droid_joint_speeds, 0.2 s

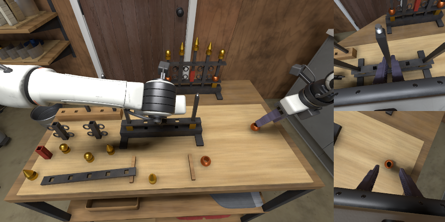R joints 110 74 -123 102 -92 56 14, 504 -400 92, 33 9 -94, 25 -97 0, 62. L joints 91 14 -99 105 -131 84 97, 532 -3 140, 64 -1 -77, -1 -100 0, 11. Torso joints 360. Base. Head -3 46. Camera 151 -4 530, 69 -4 -72, -5 -100 0

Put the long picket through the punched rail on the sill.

[-0.01, -0.01, -0.01, -0.01, -0.01, -0.02, 0.00, 0.52, -0.01, -0.02, -0.09, -0.02, -0.04, -0.07, 0.06, 1.00, 0.007, 0.000, 0.000, 0.00, 0.00, 0.00]
